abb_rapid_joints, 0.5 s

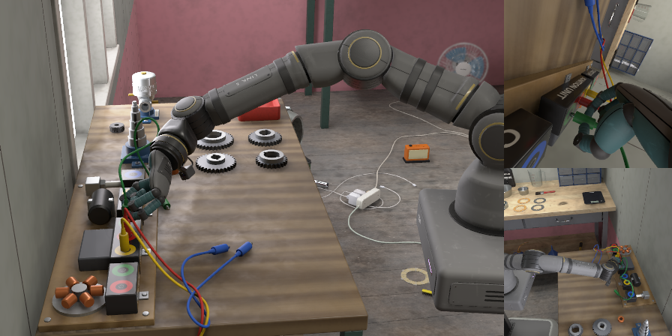R joints 23 64 38 61 -137 -50 7, 680 139 67, 78 39 -49, -44 90 1, 3, tips 14 28 90, 17 48 91, 5 38 53. Torso joints 505. Camera 371 1163 645, 9 -90 -43, -100 -9 0
MoveAbsJ [22.5,63.5,37.8,60.7,-137.3,-49.6,7.3], vmax, fine, tool0;
g_MoveTo 2.6;
Set_thumb [14.2,27.8,89.8];
Set_index [16.9,48.3,91.2];
Set_middle [5.5,37.6,53.0];
Set_torso [504.5];

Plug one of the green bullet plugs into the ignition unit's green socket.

MoveAbsJ [22.3,65.4,37.5,60.1,-137.3,-48.8,4.7], vmax, fine, tool0;
g_MoveTo 0.0;
Set_thumb [17.2,44.8,80.8];
Set_index [18.9,31.3,79.2];
Set_middle [5.5,37.7,52.9];
